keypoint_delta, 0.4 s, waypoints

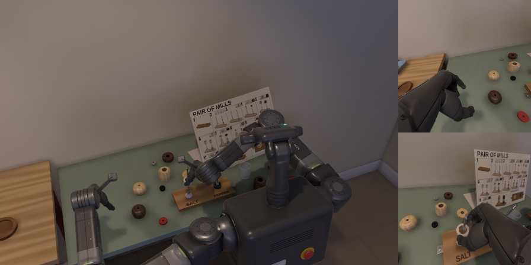R -66 1047 996, -47 88 11, 23 0 97, 16, tips 14 25 124, 15 66 125, 6 45 63, -10 43 55, -22 42 51. L -347 990 835, 31 92 24, 62 0 -79, 30, tips 15 -16 124, 15 -78 126, 7 -43 74, -10 -40 66, -21 -40 59. Base. Camera 1164, -1 63 78, 100 2 0

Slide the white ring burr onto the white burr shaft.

R500565501504500514497500484t502512497i502490497m500500500r500500500l501499501 L500500500503500497497500504t500500500i500500500m500499499r500500500l499500500 B500500500
